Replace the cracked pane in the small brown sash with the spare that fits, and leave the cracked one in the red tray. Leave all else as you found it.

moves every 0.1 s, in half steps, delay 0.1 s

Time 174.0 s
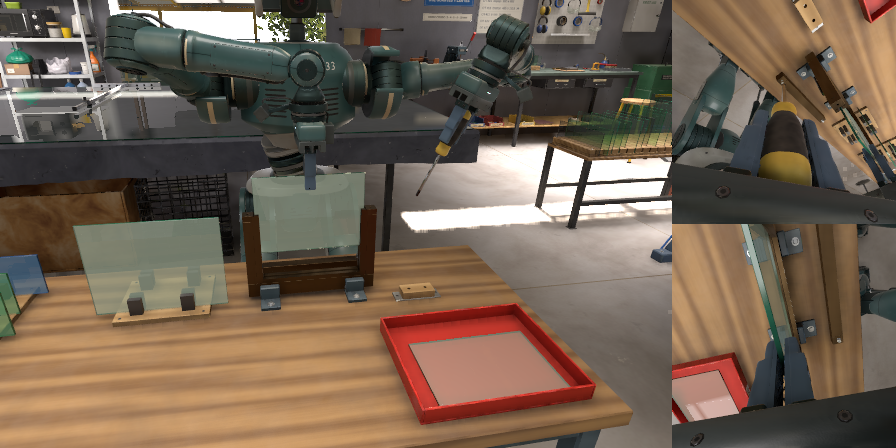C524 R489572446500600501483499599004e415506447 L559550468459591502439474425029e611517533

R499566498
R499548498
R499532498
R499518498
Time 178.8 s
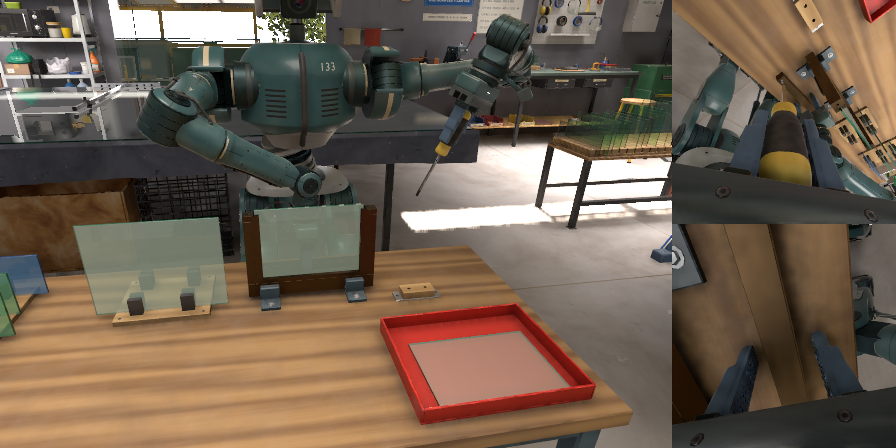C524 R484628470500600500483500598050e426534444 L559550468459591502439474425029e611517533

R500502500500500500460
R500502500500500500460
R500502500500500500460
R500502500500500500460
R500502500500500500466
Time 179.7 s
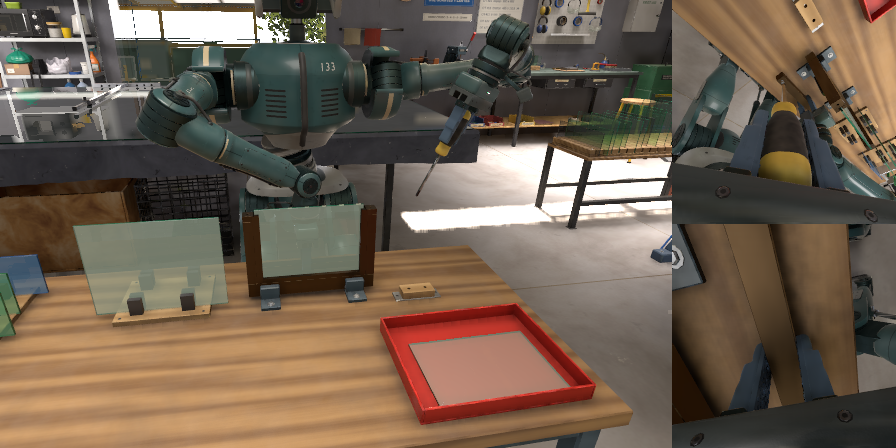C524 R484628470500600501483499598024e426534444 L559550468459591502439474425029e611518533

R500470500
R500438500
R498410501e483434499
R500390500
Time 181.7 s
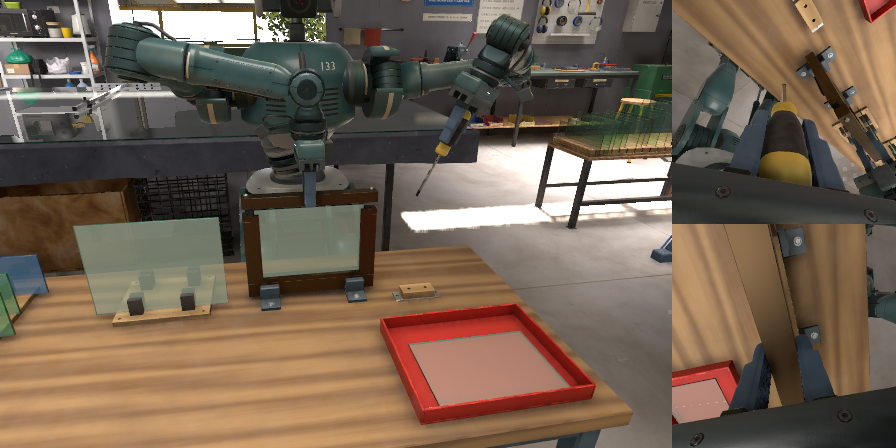C524 R488576446500600500483500599024e415507447 L559550468459591502439474425029e611517533

hold
R500504500
R501508502
R499510503
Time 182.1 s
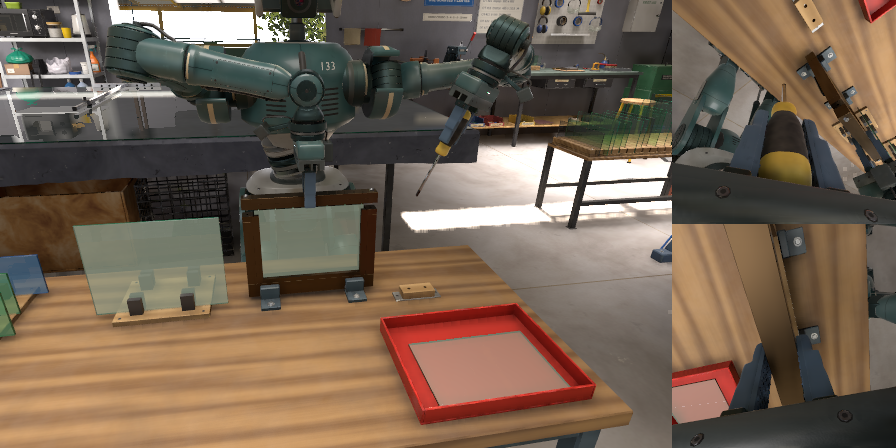C524 R488577446500600500483500599024e415508447 L559550468459591502439474425029e611517533

R500508500
R500508500
R500508500
R500510500
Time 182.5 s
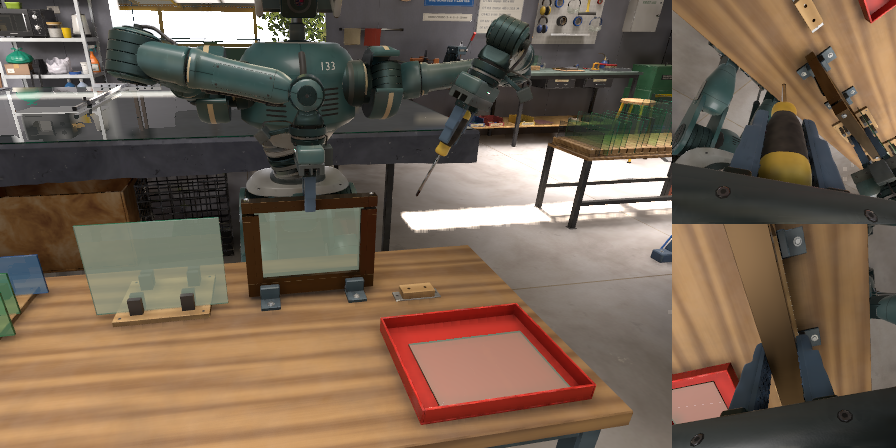C524 R488579446500600500483500599024e415509447 L559550468459591502439474425029e611517533

R500508500
R500504500
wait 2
R500502500500500500522
hold
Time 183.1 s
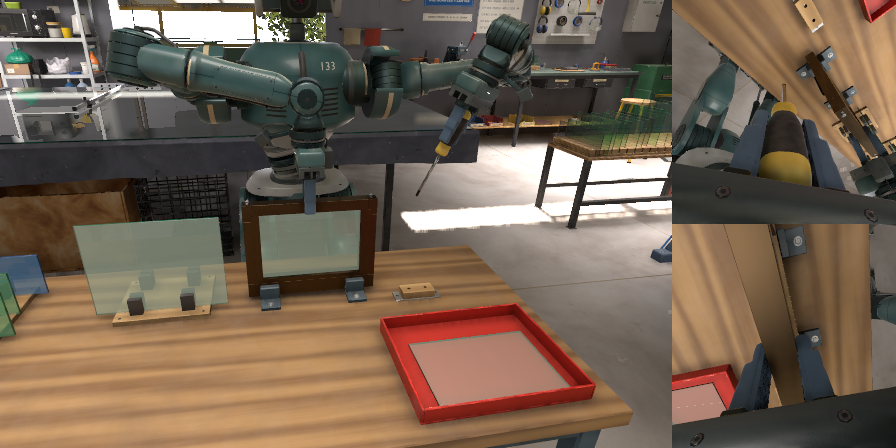C524 R488580446500600500483500598024e415509446 L559550468459591502439474425029e611517533

R500502500
hold
hold
hold
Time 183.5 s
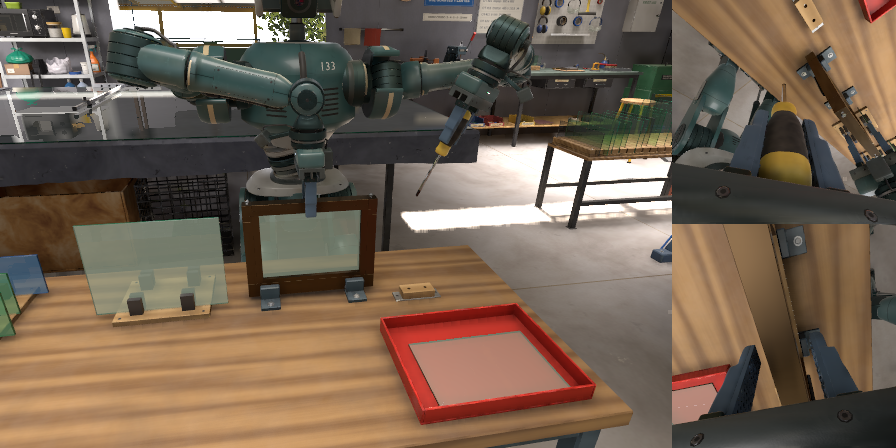C524 R488580446500600500483500598046e415509446 L559550468459591502439474425029e611517533

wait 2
R500494500 L497498499502496499500
R500480500 L493498497504488500500
R494464499501500497500 L487494494508474497500
R484452498 L480492491514456496500
R460452493502498492500 L471488488521436491500
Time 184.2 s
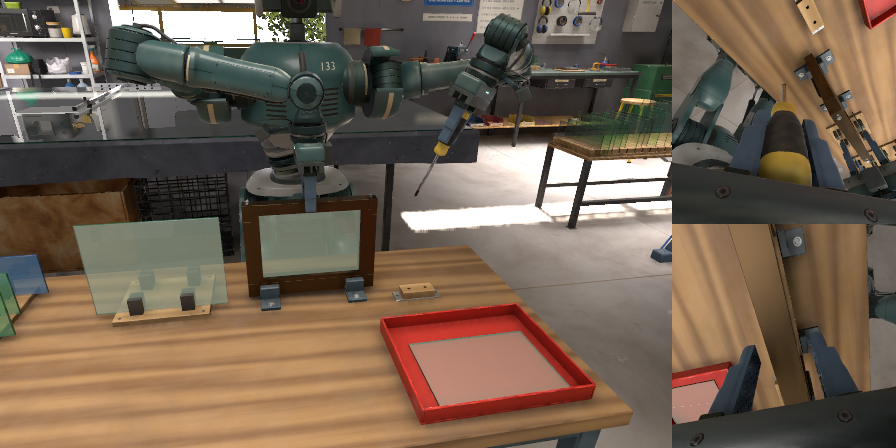C524 R488576446501600500483500599046e414508447 L557550467460592501446477419029e611517532

R429464486504496483500e397498524 L464484485527416490500
R404476481506496477503e366514537 L458482482531404489500e484460465
R393478481508496476500e357528552 L455482482533400488500e478452459
R387476480507494474500e361536569 L455482482533398488500e473448455
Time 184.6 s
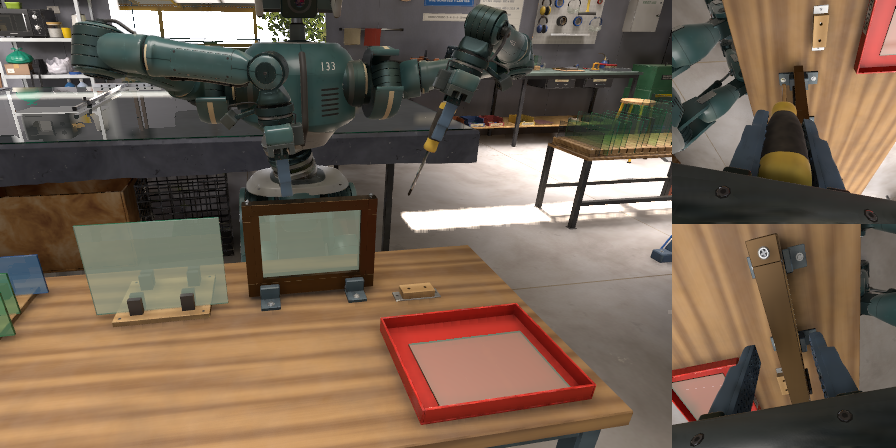C524 R474568444512599503481499598048e395507452 L550547464467594498498497400029e609511526

R387474480507494474500e373538580 L456482483531396489500e472450456
R387472480507496474500 L456480483528394491500e467448460
R384474480507496474500 L456482483523394492500e463446465
R384474480508494476503 L455482482521394491500e458444468
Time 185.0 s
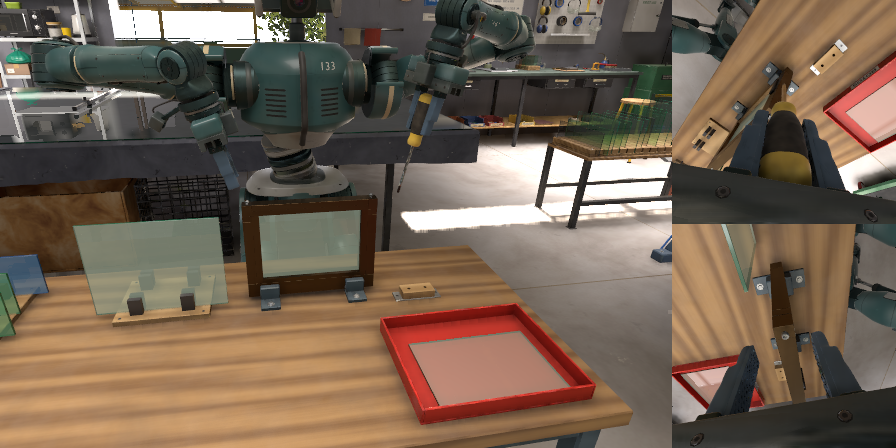C524 R451563440531595508477499597049e367515468 L541543461476597499567515428029e603500517

R385474481508494476500 L455480482518392491500e454442470
R387472480507494474503 L455480482513392491500e448440474
R387472480507494474500 L458482482511392491500e443438478
R393474481505494475500 L458482482512392490500e435440478
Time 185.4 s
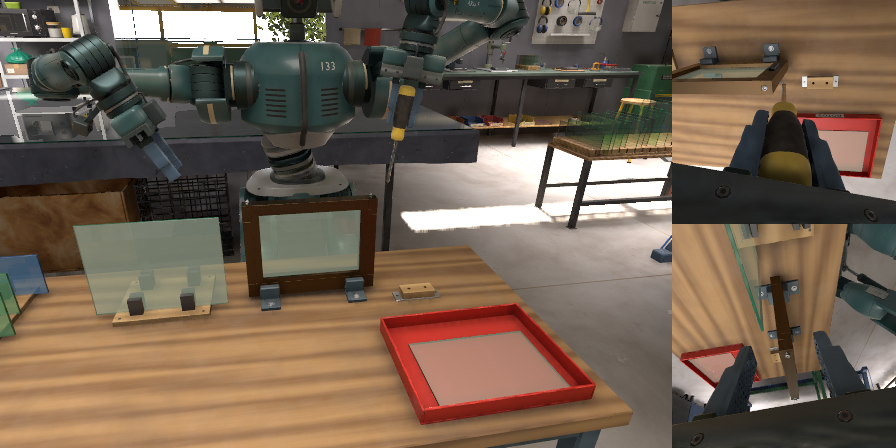C524 R423556435550585515473499596053e353523488 L530539456487599497599514508029e590484509

R405478483505496478500 L459482484512396490500e431442478
R427484487504496483500 L462486486509406492500e434452483
R454488492503496491500 L472492490506420494500e449466488
R475494495502498496500 L483500496505440497500e474490486
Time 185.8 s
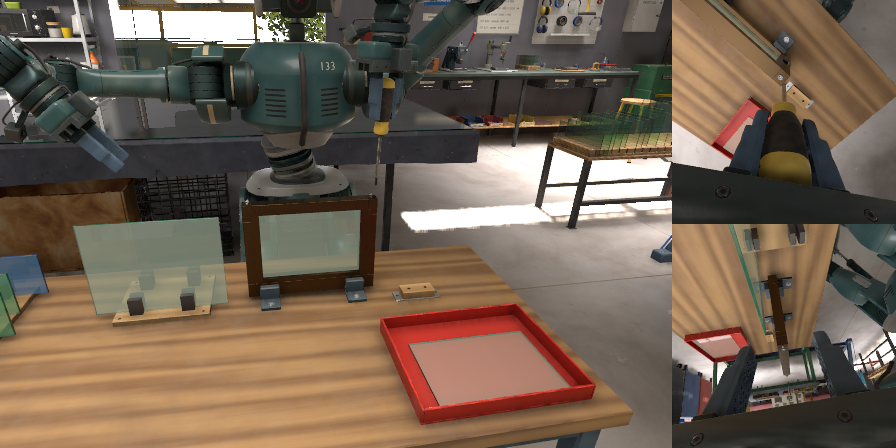C524 R405552432562576519470500595053e351524491 L521536453496600499569503572029e576474505

L493506497503460498500e491504487
L500508500501478497500
hold
R500498500
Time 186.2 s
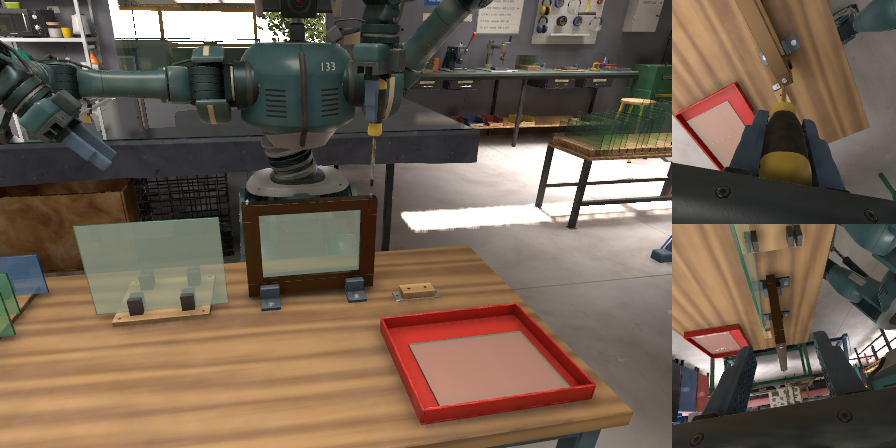C524 R403552432563575520469500595053e351525491 L520537453499600500548500588029e575474504

hold
hold
L500500500500508500500
L500502500500520500500
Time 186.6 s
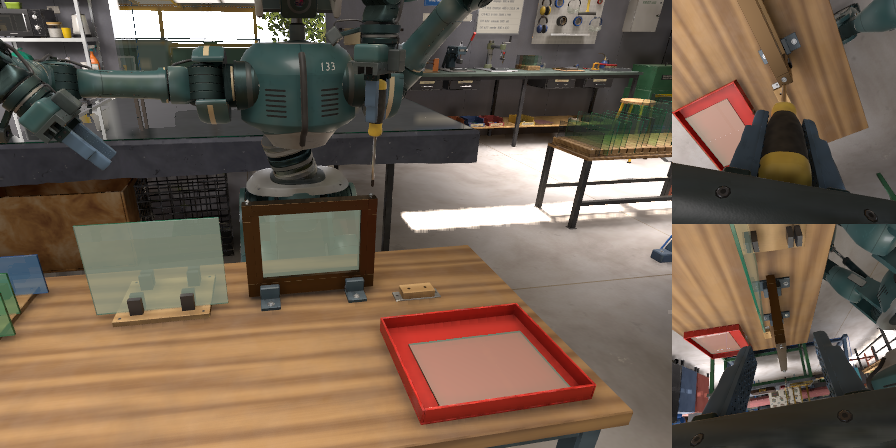C524 R403551432562575520469500595053e351524491 L520537453499600500549501587029e575474504

L497506499502538499500
L497508499502554499500
L497508499500562500500
L500508500500560500500e510516489
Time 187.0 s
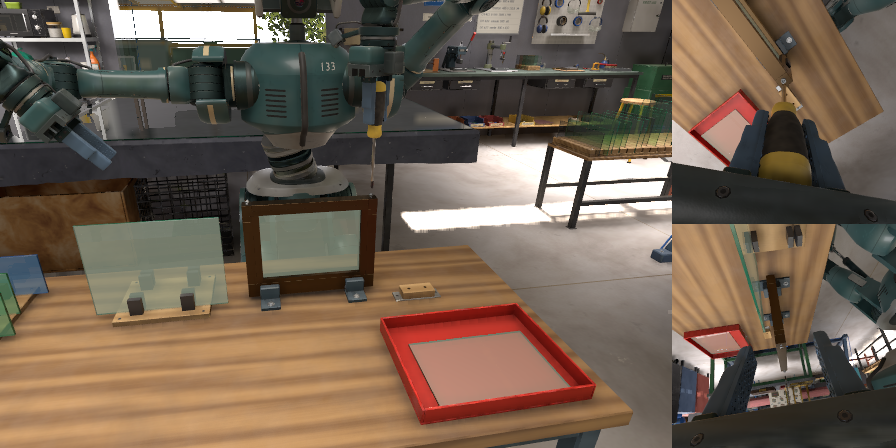C524 R403551432562575520469500595053e351524491 L520538452499600501573500568029e577478501

L500506500500546500500e503510491
L497502499500530500500
L498504501500514500500
L500508500
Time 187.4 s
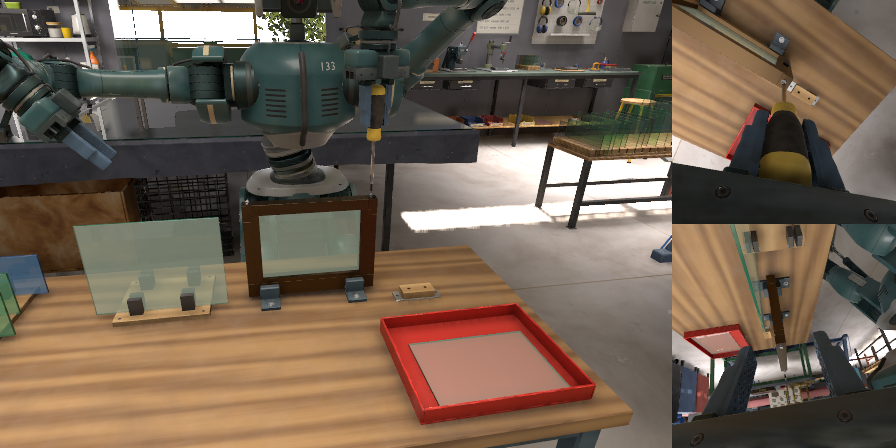C524 R403551432562575520469500595053e351524491 L519539453499600501590501543029e578480499

L500512500
L500514500
L500510500
hold
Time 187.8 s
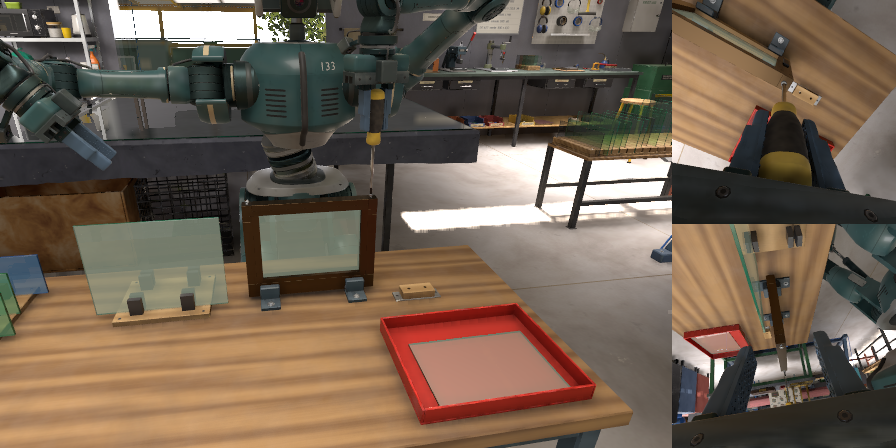C524 R403551432562575520469500595053e351524491 L519541453499600501590501543029e578480499

hold
L501506497503548501500
L499506498502596499500e510526482
L499506498502616499500
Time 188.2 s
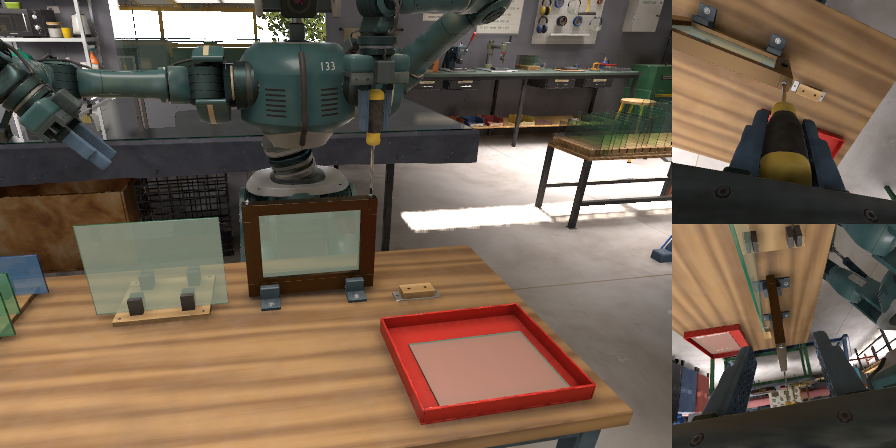C524 R403551432562575520469500595053e351524491 L519541452500600501599500511029e579483497

L499506498502618499500e510528482
L500506500503620501500
L498506501503620501500e507526486
L498506501500618500500
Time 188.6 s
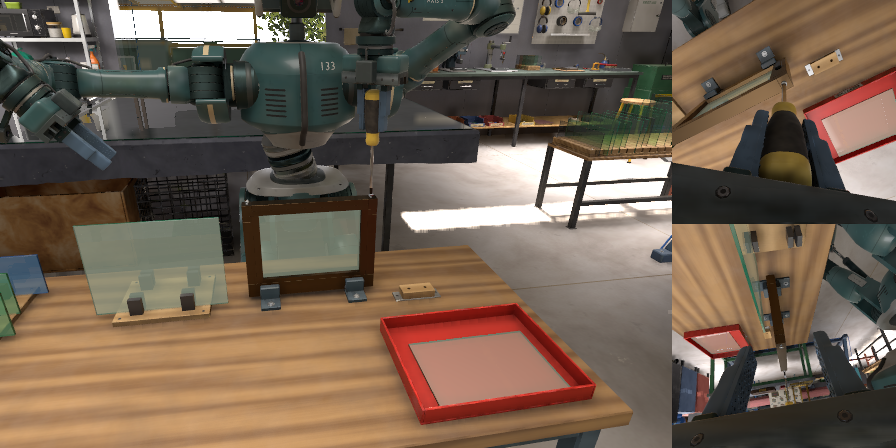C524 R403551432562575520469500595053e351524491 L519541452500600501580501440029e580488494

L498506501500618500500
L498506501502618499500e507526486
L498508501503620501500
L499508503503620501500e507526488
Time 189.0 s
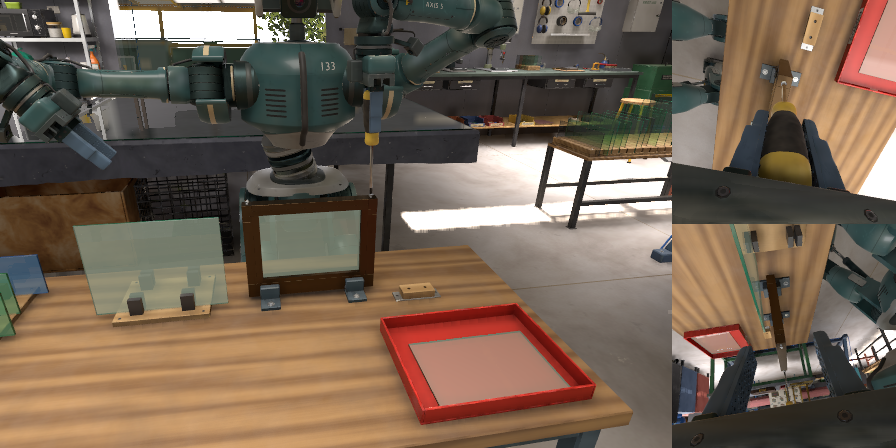C524 R403551432562575520469500595053e351524491 L519541453501600500507500400029e582493491

L499508503503618501500e508526490
L499508503501618502500e509526492
L501508502503620501500e508528490
L501508502503620501500e506528491
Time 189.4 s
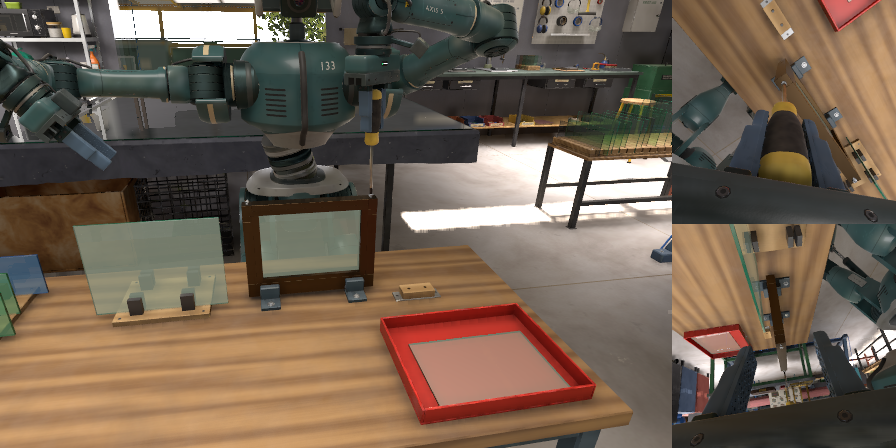C524 R403551432562575520469500595053e351524491 L519541453501600499429500429029e583497489

L501508502503618501500e506528491
L501508502503618501500e506528491
L501506502503612501500e505526492
L501498502501572502500
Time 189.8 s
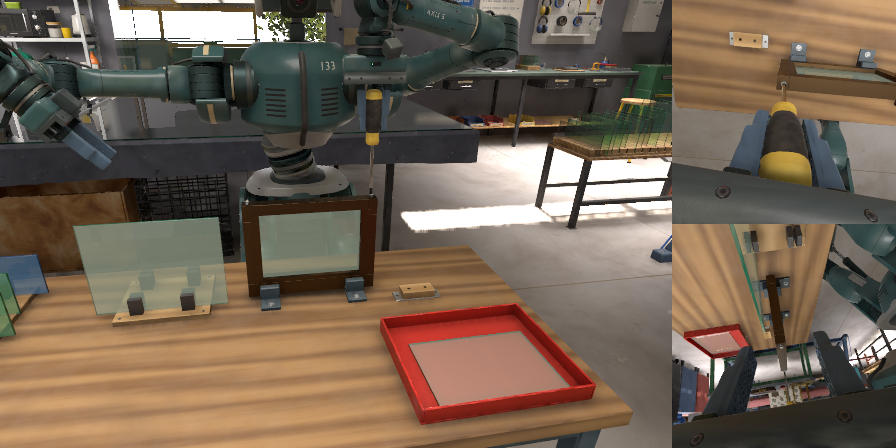C524 R403551432562575520469500595053e351524491 L519541453500600498400501507029e584502487

R500500500 L500490500501520502500
L498484501501460502500
L498484501500416500500
L498492501499394498500e494472509
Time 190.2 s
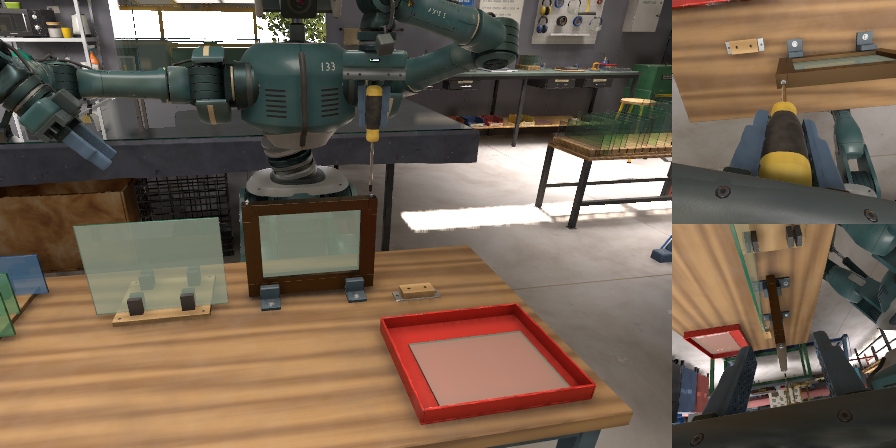C524 R403551432562575520469500595053e351525491 L519539453500600499400500497029e583502487

L497498499500390500500e495470510
L497500499500390500500
L499500498500390500500
L499498498498390501500e495476510
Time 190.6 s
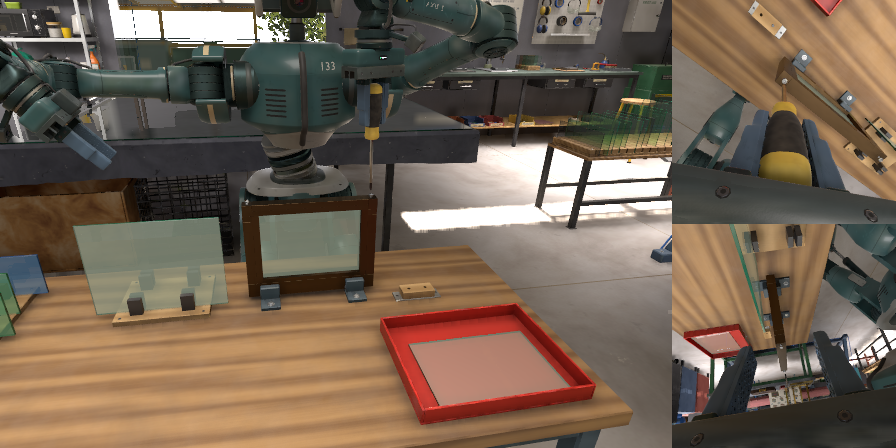C524 R403551432562575520469500595053e351524491 L519539453501600500426501433029e583498489

L501498497498390501500
L501498497500390500500e494472513
L501500497500390500500
L499500498499390498500
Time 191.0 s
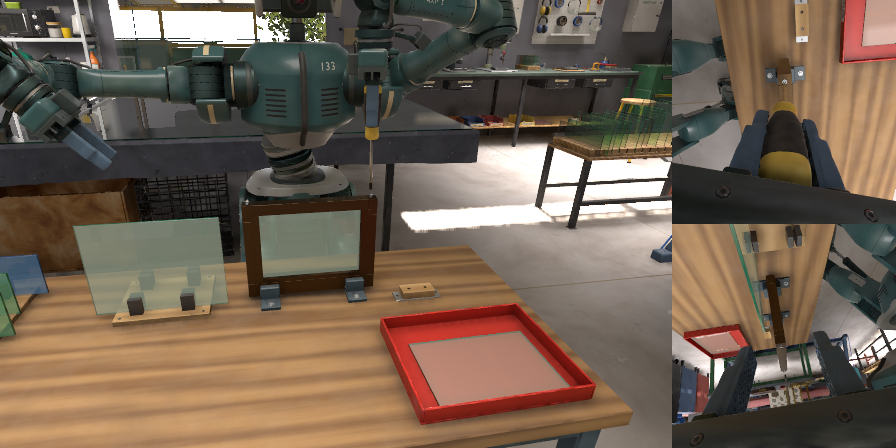C524 R403551432562575520469500595053e351524491 L519538453501600501507501400029e581492492

L502500499500388500500e493474514
L502498499498388501500
L502498499498390501500
L502500499500390500500e491474515
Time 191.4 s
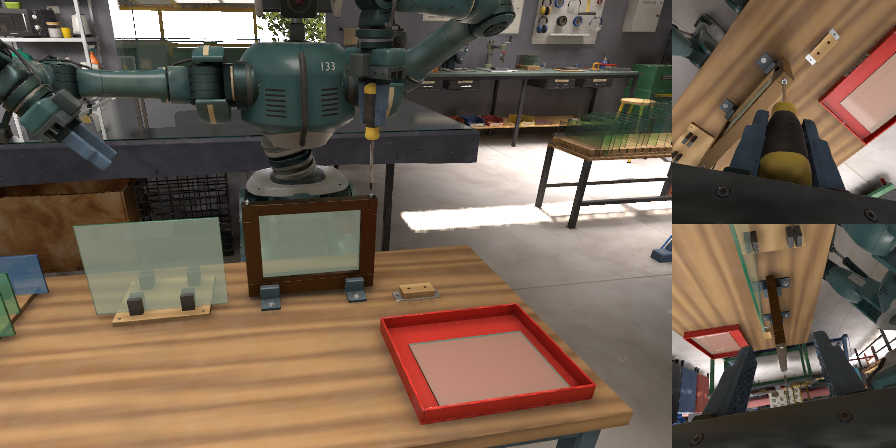C524 R403551432562575520469500595053e351524491 L519538452500600501571501429029e580488494

L502500499500398500500
L500498500500434500500
hold
L500500500500496500500
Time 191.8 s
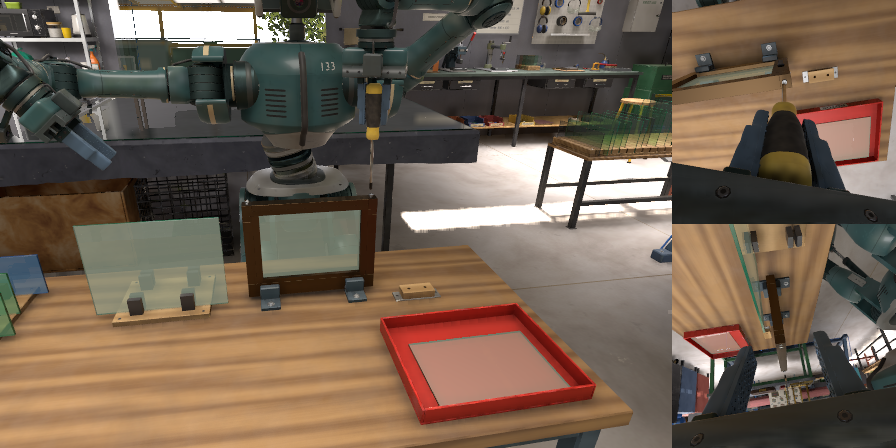C524 R403551432562575520469500595053e351524491 L519538452500600502598501481029e579483497

hold
hold
L502514499500508500500
L502526499500520500500
L500522500500554500500e506516491
